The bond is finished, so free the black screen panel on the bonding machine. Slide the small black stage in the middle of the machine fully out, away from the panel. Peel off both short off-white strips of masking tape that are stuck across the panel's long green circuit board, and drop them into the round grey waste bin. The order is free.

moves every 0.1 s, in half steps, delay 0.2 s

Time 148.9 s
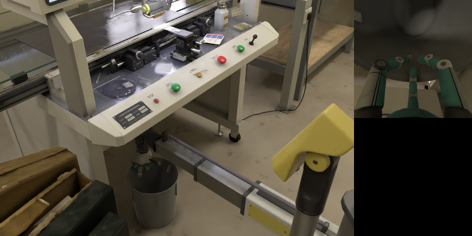C536 R452800557486599510411492455025t500479647i518510646m483510646e478739533

hold
hold
hold
R498500502
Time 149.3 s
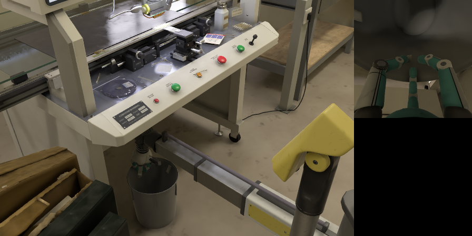C536 R452800557486598510411492455026t500479647i518510646m482510647e478739533

Rm498501500
Rt500500499
hold
hold
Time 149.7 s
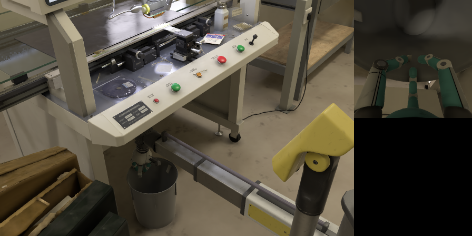C536 R452800557486598510411492455026t500479647i518510646m482510647e478739533

hold
hold
R500500498t500495501i504503501m493503501
R503500496t500490500i507504500m489505500
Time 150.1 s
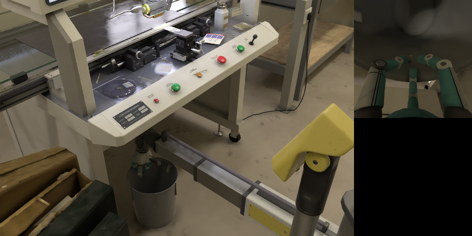C536 R452800557486598510411492455026t500479646i518510646m482511646e478739533

R505500497t500486500i509506500m485508500
R505500497t500484500i510506500m484509499
R505500497t500487500m486508499
R505500497
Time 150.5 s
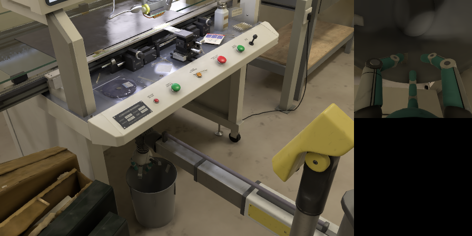C536 R452800557486598510411492455048t500467646i525515646m472516646e478739532

R505500497m495503500
R505500497t500501500m498501501
R503500494t500502500m500500501
R503500494t500504500m502499501
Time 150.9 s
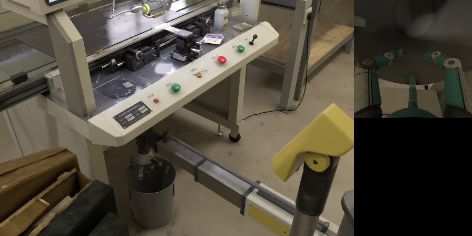C536 R453800556486598510411492455066t500457646i531518647m462521646e479739532

R505500497t500504500m504498501
R505500497t500504500m506497500
Rt500503500
Rt500503501m504498500
